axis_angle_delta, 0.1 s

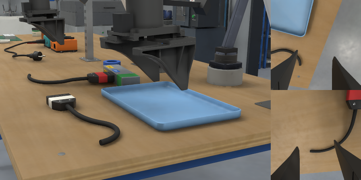R 397 -295 115, -4 -1 -100, 1 100 -1, 75. L 398 295 109, -4 2 -100, -3 100 2, 75. Camera 747 798 243, -48 -84 -24, -87 49 0

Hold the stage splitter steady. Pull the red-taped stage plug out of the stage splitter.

stay
